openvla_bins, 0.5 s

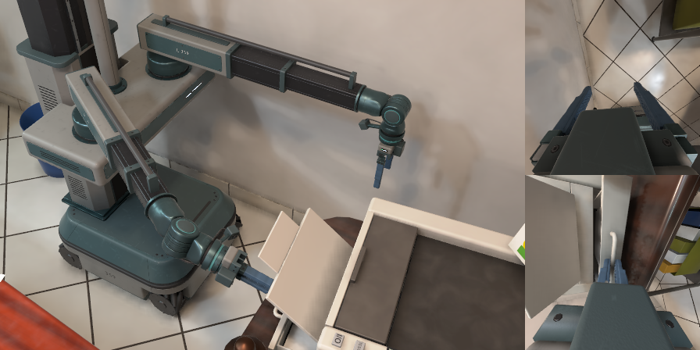R 38 245 1201, 88 47 -4, -28 60 75, 8. L 351 -2 1689, -1 71 70, -48 62 -62, 80. Camera 1825, 0 -71 -70

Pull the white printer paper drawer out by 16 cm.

81 114 142 128 128 128 0 128 128 128 128 128 128 255
